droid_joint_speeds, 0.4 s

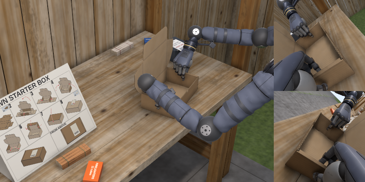R joints 53 15 -51 61 85 -74 -67, 576 -18 51, 0 10 -100, -9 99 10, 1, tips 13 32 124, 17 49 124, 6 46 62, -10 42 56, -22 42 51. L joints 30 26 -12 79 70 -90 -69, 547 218 53, 4 -10 -99, -17 98 -11, 14, tips 15 -26 125, 15 -68 125, 7 -41 66, -10 -40 67, -22 -39 59. Torso joints 733. Base. Camera -266 1485 1180, 49 -66 -58, -80 -60 1

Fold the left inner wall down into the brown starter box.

[-0.01, 0.02, 0.00, 0.05, -0.01, 0.00, 0.03, 1.00, 0.000, 0.000, 0.000, 0.000, 0.000, 0.000, 0.000, 0.000, 0.000, 0.000, 0.000, 0.000, 0.000, 0.000, 0.000, -0.01, 0.04, 0.08, 0.10, 0.10, -0.06, 0.04, 0.82, 0.000, 0.000, 0.000, 0.000, 0.000, 0.000, -0.002, -0.006, 0.009, 0.000, -0.001, -0.003, 0.000, 0.000, 0.000, 0.000, 0.000, 0.000, -0.002]
